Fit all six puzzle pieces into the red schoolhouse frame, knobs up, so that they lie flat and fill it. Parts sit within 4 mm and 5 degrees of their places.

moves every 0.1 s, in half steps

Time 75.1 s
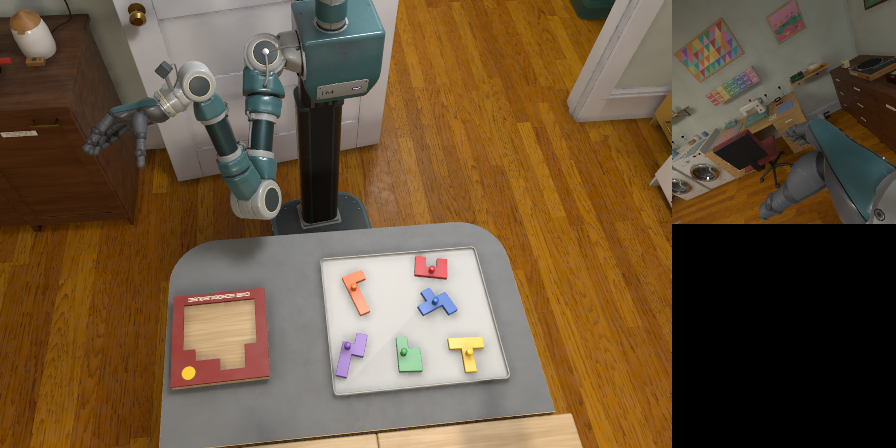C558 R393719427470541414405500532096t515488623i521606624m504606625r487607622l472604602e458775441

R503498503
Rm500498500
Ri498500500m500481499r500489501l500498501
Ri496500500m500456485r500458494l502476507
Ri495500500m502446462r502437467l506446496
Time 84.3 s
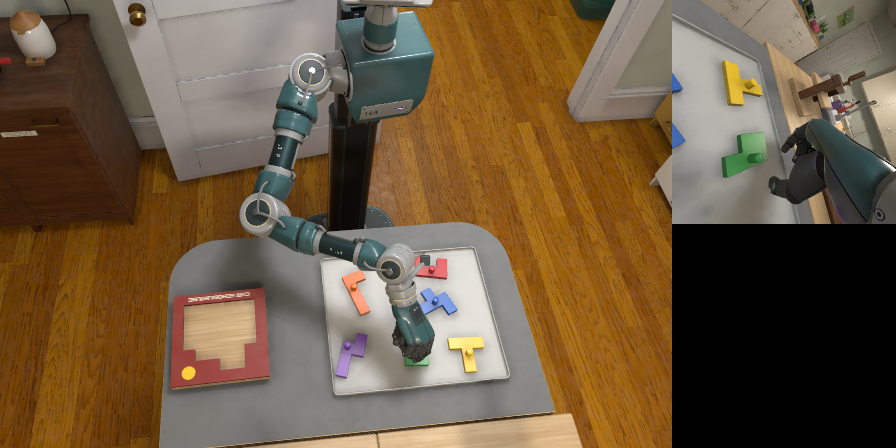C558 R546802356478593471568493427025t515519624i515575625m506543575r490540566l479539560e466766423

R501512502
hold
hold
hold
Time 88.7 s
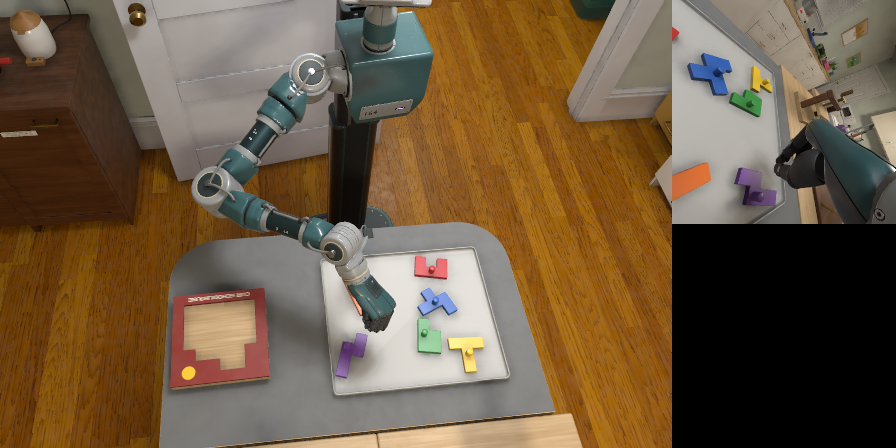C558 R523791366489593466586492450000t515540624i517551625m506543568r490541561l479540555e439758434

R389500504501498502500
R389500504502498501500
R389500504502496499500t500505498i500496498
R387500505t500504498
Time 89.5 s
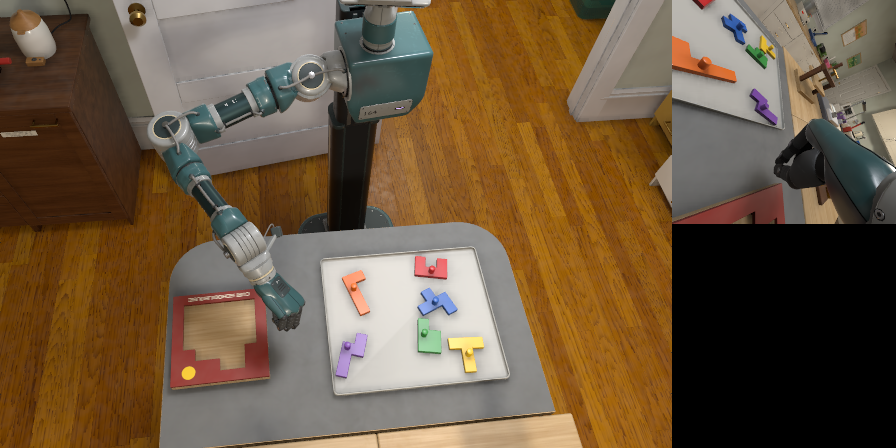C558 R474792366490593466588492453000t515539625i518550625m506543570r490541562l478540556e414742460

R389500504500498500500i499501500r500500502
R389498504500496500500t500503499m500500502r500500502l501499502
R389498504i500502500
R389500504502498499500m500500501r500500501
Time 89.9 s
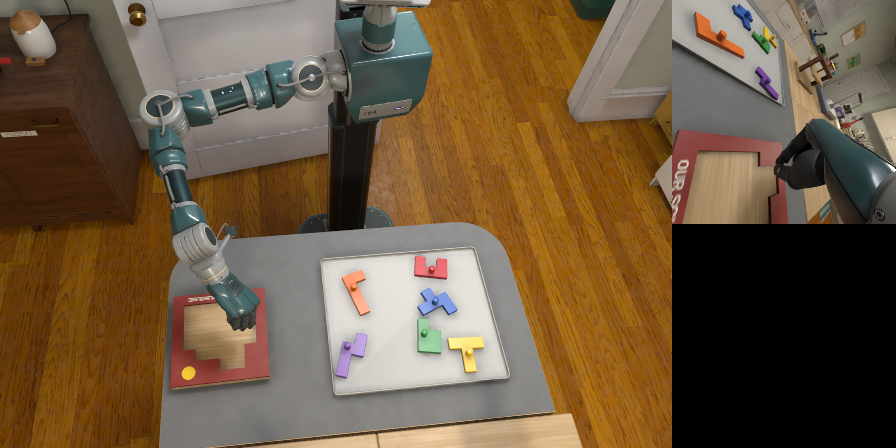C558 R450791367490593465588492454000t515538625i517550625m506543572r490540564l479539558e410735469

R389502504501498498500m500500501
R389504504499496498500i500501500
R397510504
R407520503
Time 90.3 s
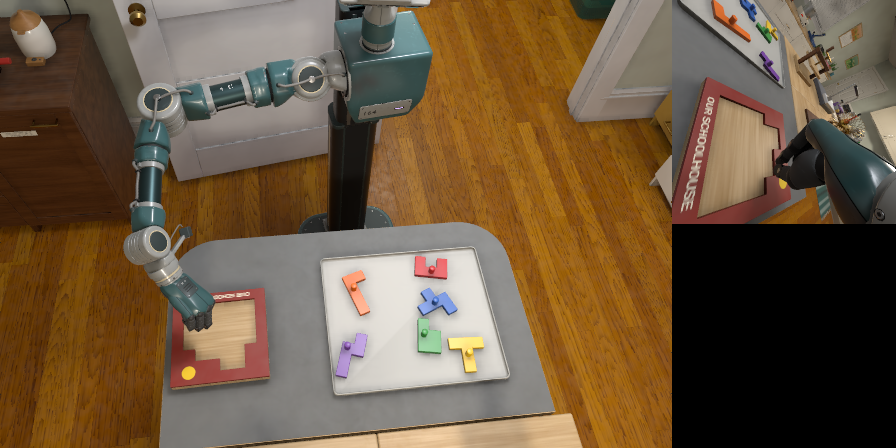C558 R426793367492593465589491455000t515538625i517550625m506543573r490540565l479539559e409732472

R437530503501498502500
R472538504
R497530503
R502514501
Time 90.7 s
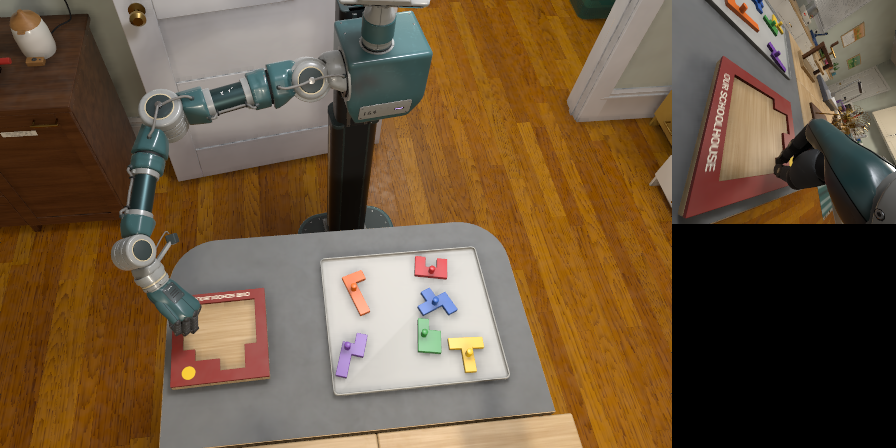C558 R420800367492594466589492456000t515538625i517550625m506543573r490540565l479539559e409735470

hold
hold
hold
hold
Ri500502500
hold
hold
hold
hold
R501498504
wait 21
Rt500503498
hold
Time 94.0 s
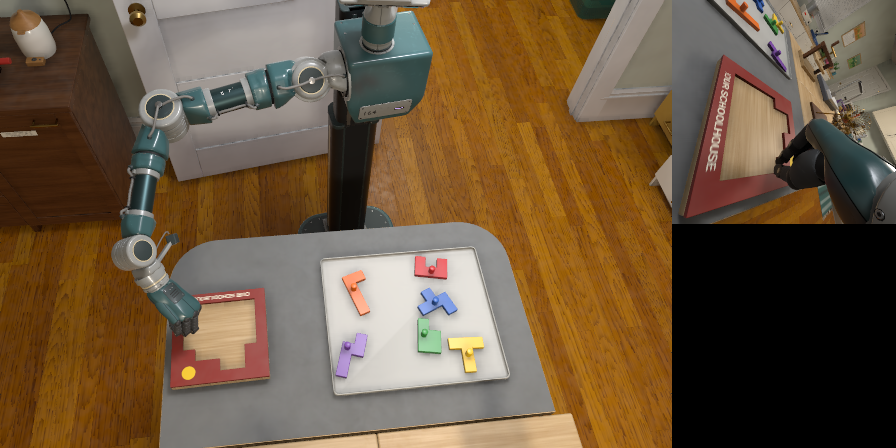C558 R420800367491594466589492456000t515538624i518550625m506543573r490540565l479539559e409735470

Ri500501500
Rt500505498i500500499m500500498r500500498l500501499
R507490502t500503499i500502500
R515472502t500494500i499512502m500501500r500501500
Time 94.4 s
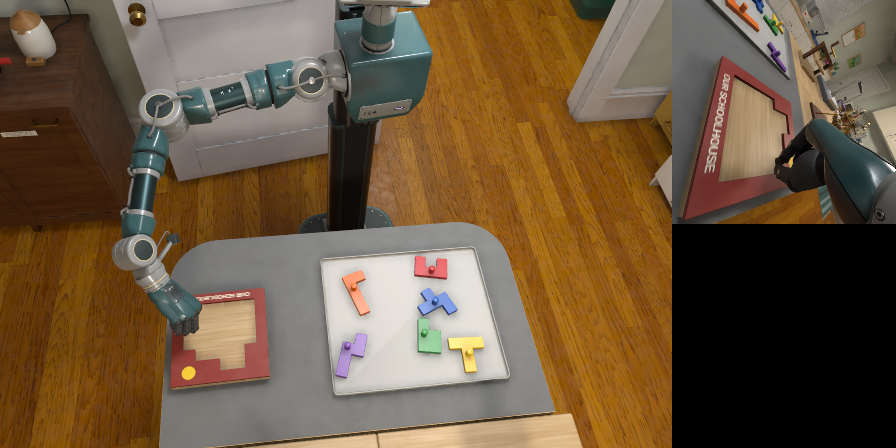C558 R420800367491594466589492456000t514538624i518549625m506543571r490540563l479540558e409735470

R536460502t500483500i498524502m500500502r500500502l500500501
R568460504500502500500t500480500i498528501m500500503
R595470504i498518498r500500502l500500501
R607480503500502500500t500494500i499507498r500500501
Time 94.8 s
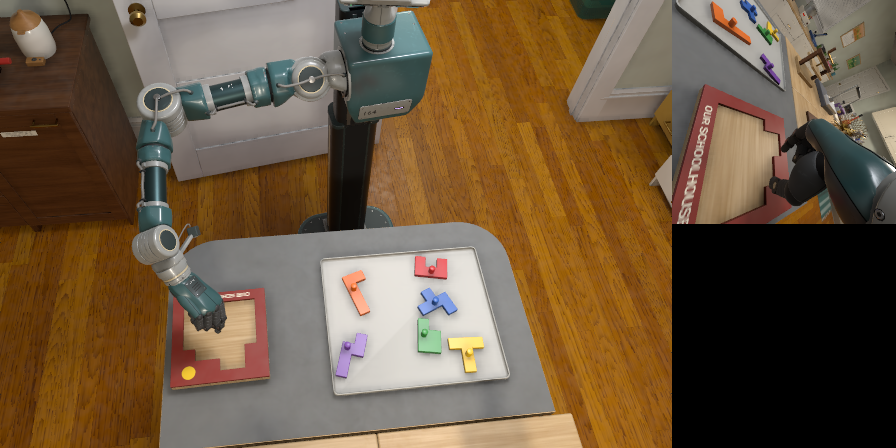C558 R433793367491594466589492455025t514519624i516576626m506543574r490540565l478540559e409732472

R610488500500504500500l501499501
R612494500i500499500
R613498502498502501500t500501500e508518475
R611498504498502501500i500499500e512518470
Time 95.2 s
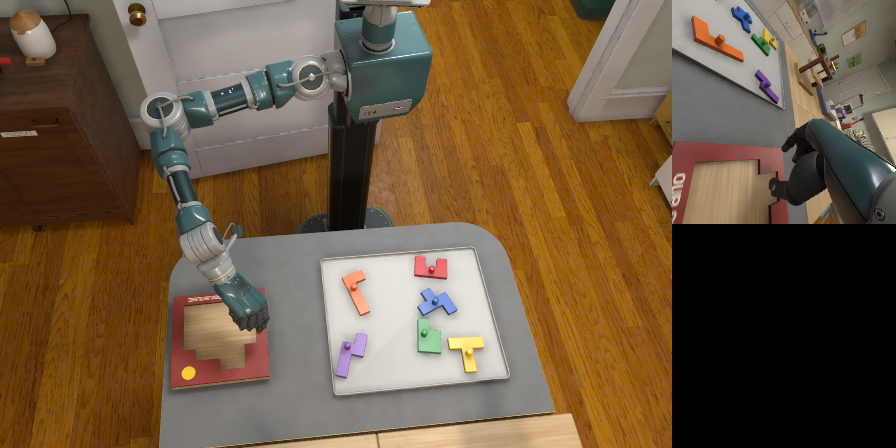C558 R459791367490593466588492454027t514518624i515576626m506543574r490540566l479539560e410735468

R611496504498504501500i500499500
R613500503
R612498500500502500500t501501501i500499500
R610498500501502502500i500499500
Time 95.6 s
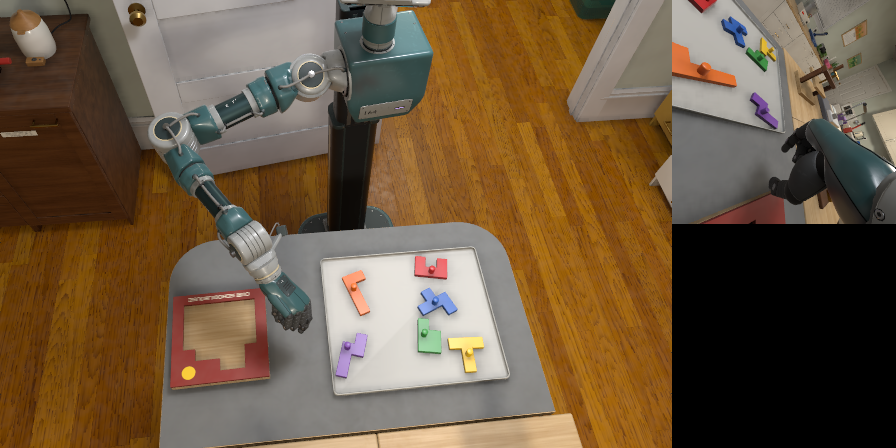C558 R483791367490594466588492452026t515519624i515575626m506543574r490540566l479539560e415742459

R611498502498504501500
R613498503498504501500
R613498503
R611496502498502501500e557532438
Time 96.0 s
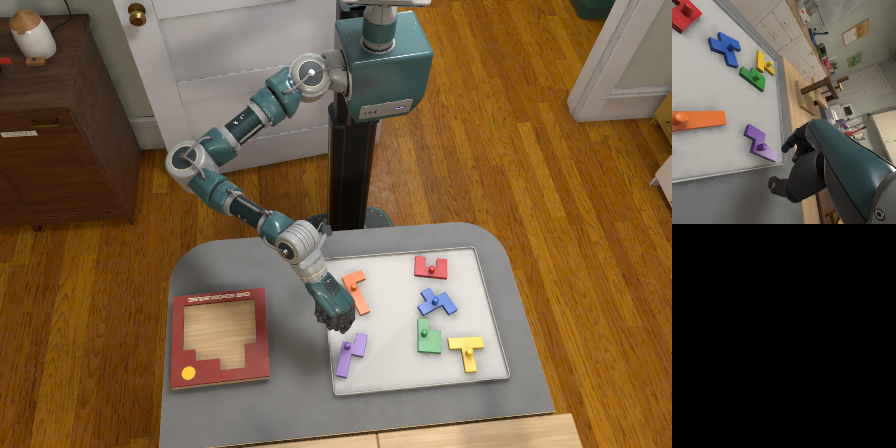C558 R507791367489593466587492451025t515519625i515575626m506543574r490540566l479539560e425751446

R611498502e564528438
R611496502498502501500
R613498502500504500500
R613500502
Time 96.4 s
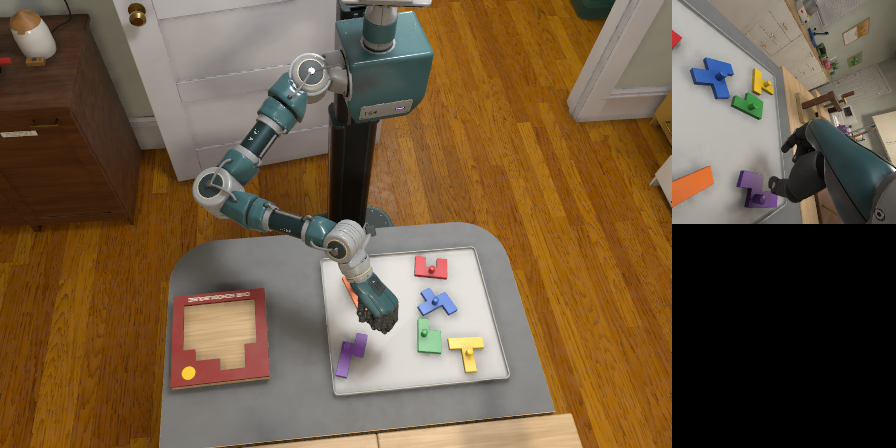C558 R530791367488594467585492449025t515519625i515575626m506543574r490540566l479539560e440757433

R611504502498502501500
R609510503498502501500
R602520502498502501500
R590534502
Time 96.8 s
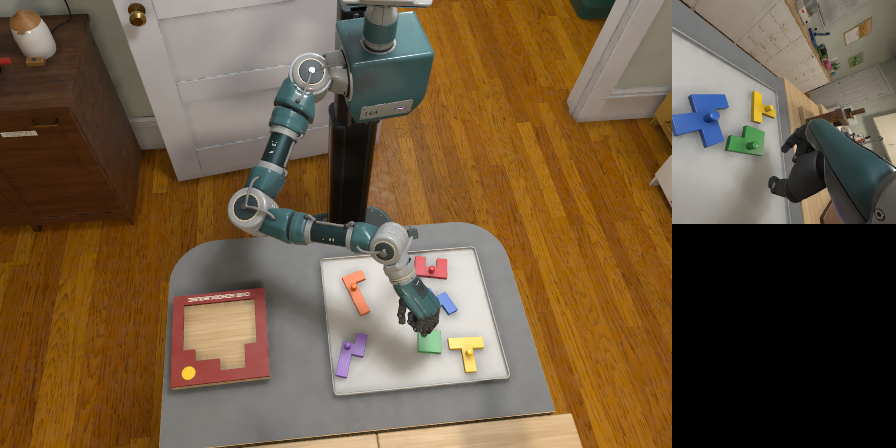C558 R553795367487593467585493448025t515519625i515575626m506543574r490540566l479539560e460763424

R565542502
R534542503e527516499
R511534503
R503516503
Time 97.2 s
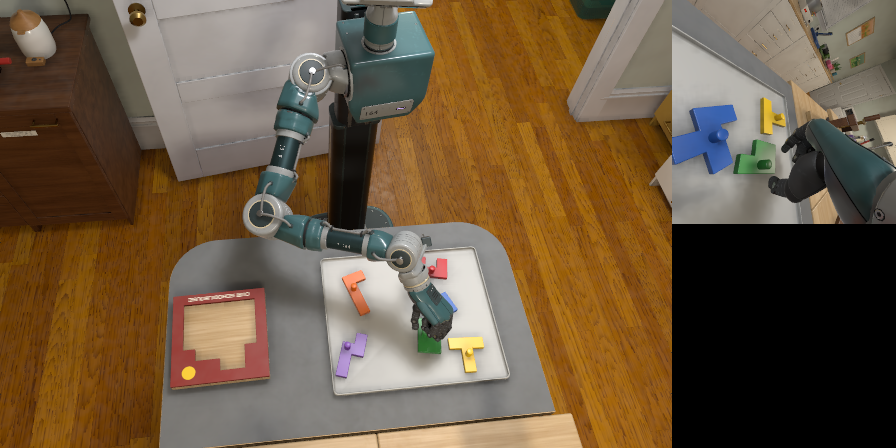C558 R559803367487593466585493448025t515519625i515575626m506543574r490540566l479539560e467767423

R503504503
hold
R502500501500502500500
hold
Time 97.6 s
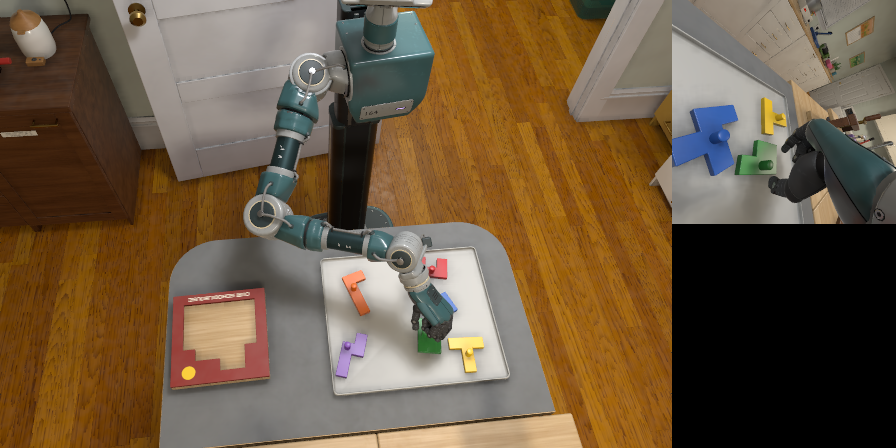C558 R559803367487593467584493447025t515519625i515575626m506543574r490540566l479539560e468767423

hold
R501506504t500506500i500494500
R501516504
R501522502t500506500i500494500
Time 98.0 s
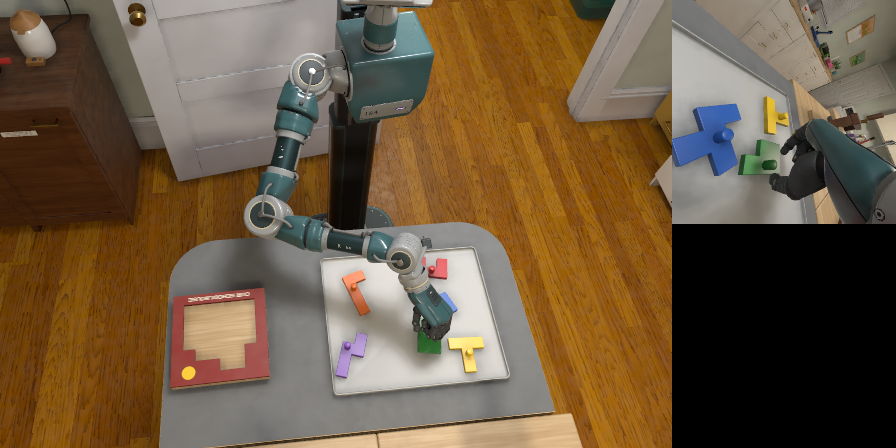C558 R559806367487593467584493447017t515524625i515570626m506543574r490540566l479539560e468768424

R502520501t500505500i500494500
R502516501t500505500i500494500
R501512504t500505500i500494500
R501506504t499505500i500493500
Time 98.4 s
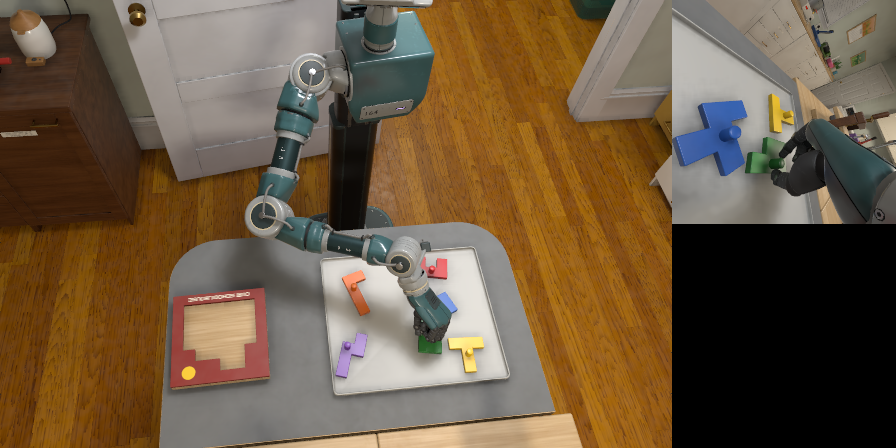C558 R559809367487593467584493447008t515530625i515563626m506543574r490540566l479539560e468770424

Rt499506500i500493500
Rt500506500i501493500
Rt500506500i501493500
Rt500502499i501493499
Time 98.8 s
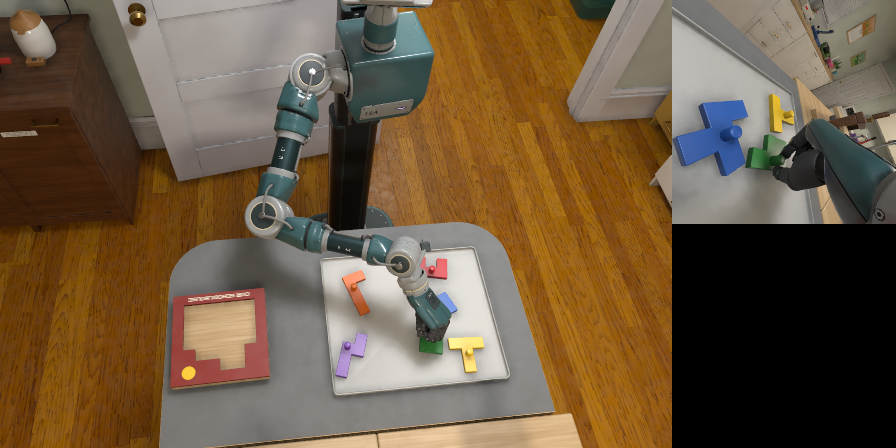C558 R559809367487593467584493447000t515537625i516555626m506543574r490540566l479539560e468770425

Rt501507498i501493498m500500499r500500499l500501499
Ri501495498m500500497r500500498l500500498
R501496502t500499500i499503500m500500498l500500499
R501492502t500488501i499515501m500500501r500500501
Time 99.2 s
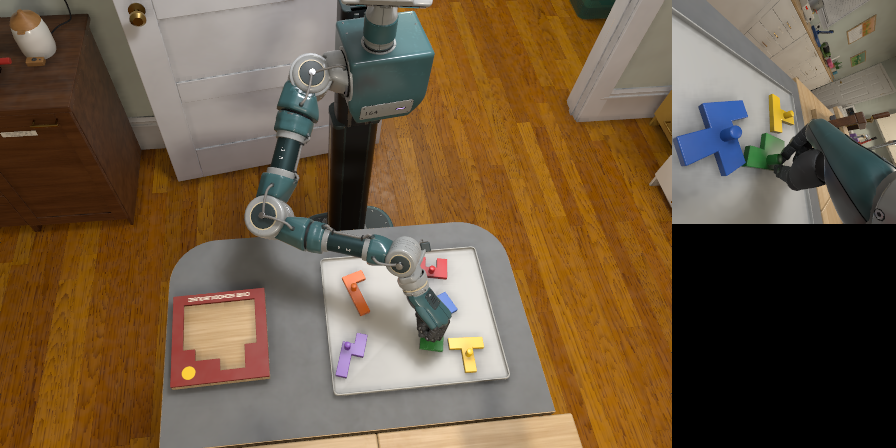C558 R559809367487593467584493447000t515538624i516553625m506544572r490540564l479539558e468770424

R501488502t500481500i499521500l500500501
R501486502t500484500i499518500
R501484502l500500501
R501482502
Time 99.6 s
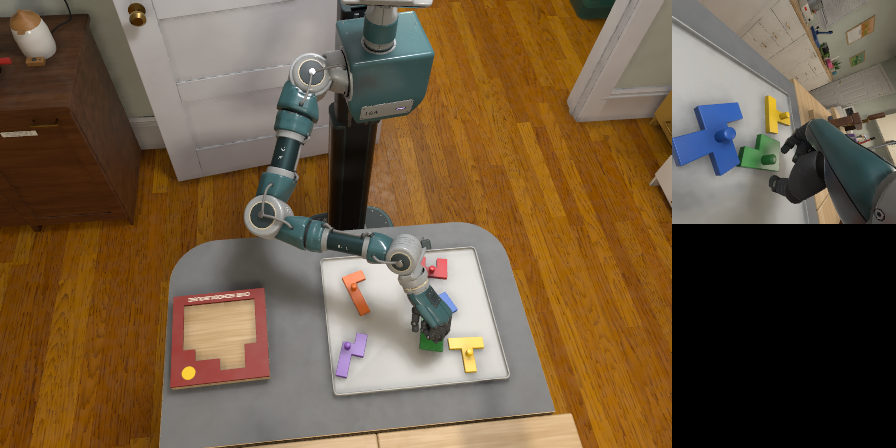C558 R559806367487593466584493447023t515520624i515573626m506544574r490540566l478539559e468769424

R503482503
R503484503
R501486504
R501490502
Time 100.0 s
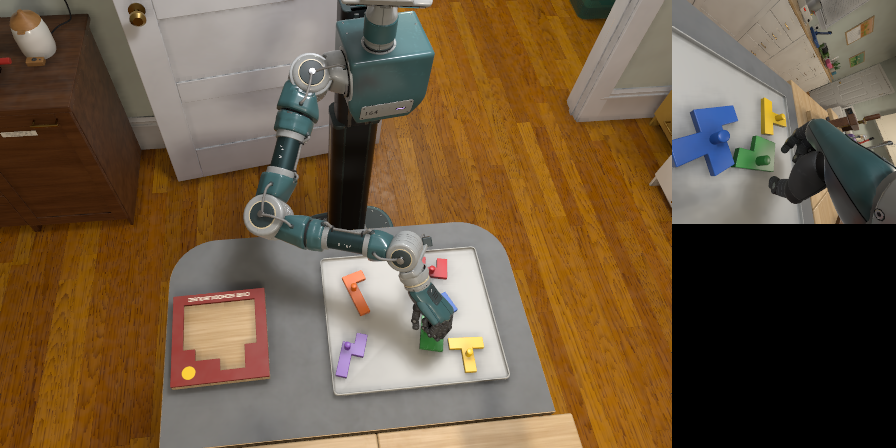C558 R559803367487593466584493447024t515519624i515574626m506544574r490540566l478539559e468768423

R501498502
hold
R501504502
hold
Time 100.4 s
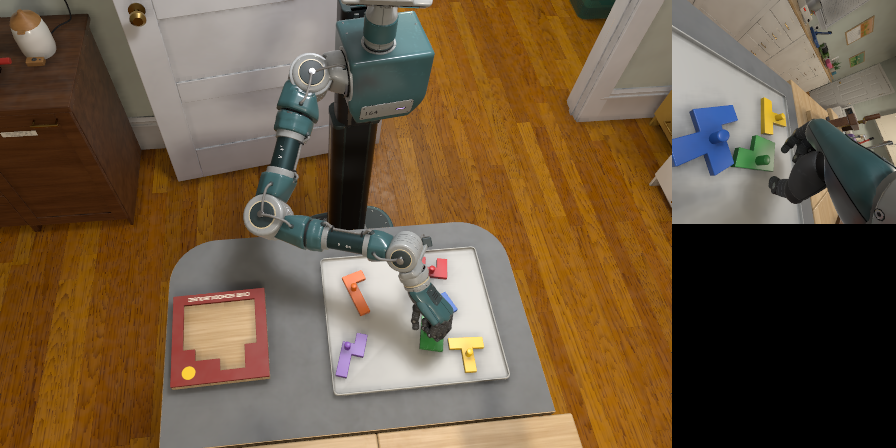C558 R559803367487593467584493447024t515519624i515574626m506544574r490540566l478539559e468768423

hold
R503498503
hold
R506496507
R509496510
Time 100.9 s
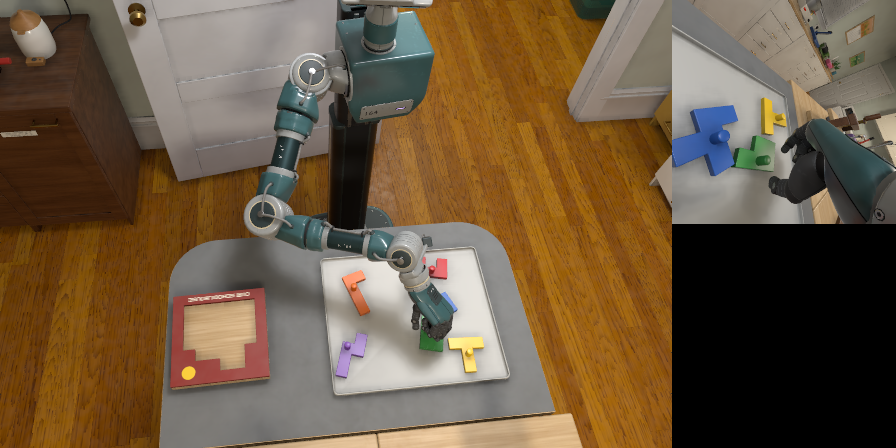C558 R560803368487593467584493447024t515519624i515574626m506544574r490540566l478539559e468768423

R511498511
R511500509
R508502506
hold
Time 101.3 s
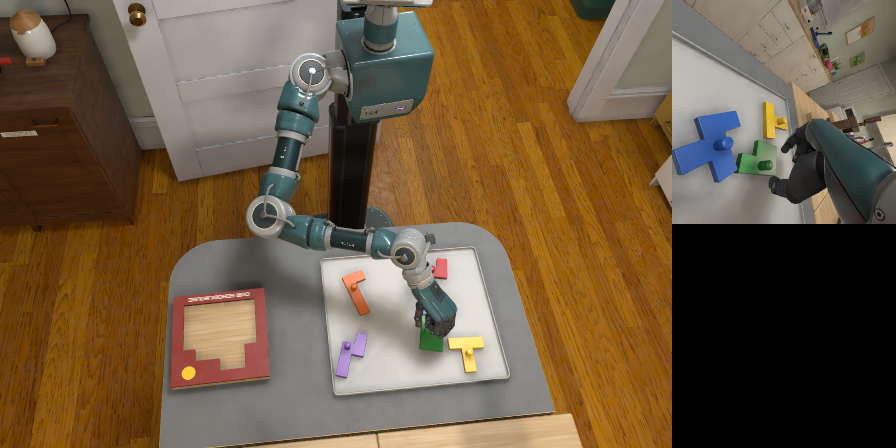C558 R561803369487593466584493447024t515519624i515574626m506544574r490540566l478539559e469768423

hold
hold
R501508504t500506500i500495500
R501516504
R501522502t500506500i500494500
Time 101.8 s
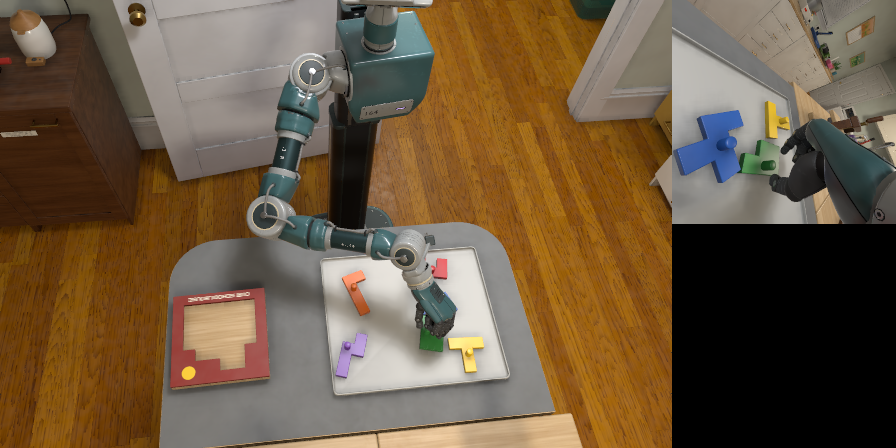C558 R561805369487593467584493447018t515524624i515570626m506544574r490540566l478539559e469769424

R501520502t500505500i500494500
R501516502t500504500i500494500
R502512501t500504500i500494500
Rt500504500i500494500
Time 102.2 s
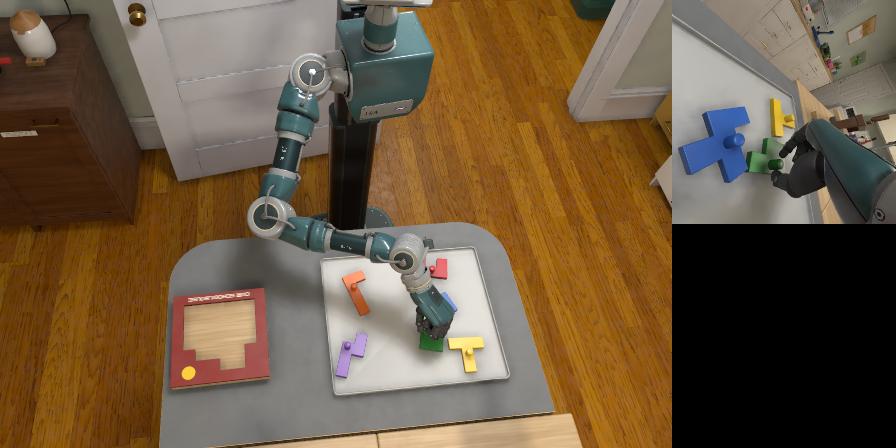C558 R561808369487593467584493447011t515528625i516564626m506544574r490540566l478539559e469771425

Rt500505500i501494500
Rt500505500i501494500
Rt500505500i501494500
Rt500505500i501494500
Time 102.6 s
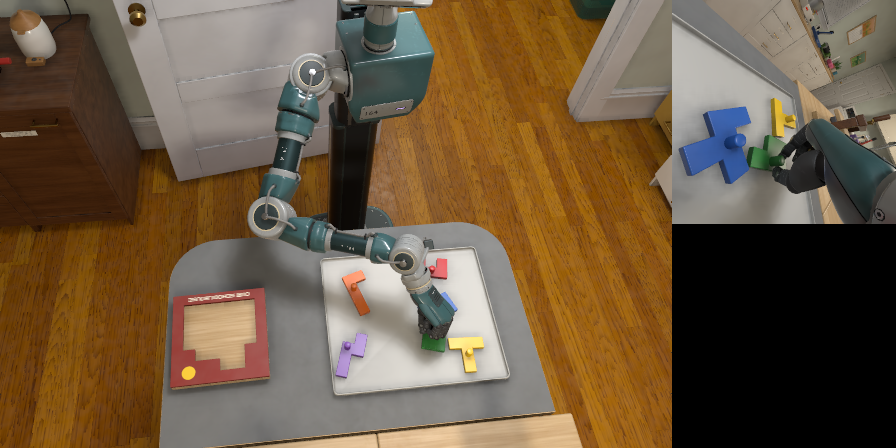C558 R561809369487593467584493447000t515535625i516556626m506544574r490540566l478539559e469771425

Rt500505500i500494499
Rt500499500i499502500
Rt500492500i498513499
R501498504t500486499i499518499
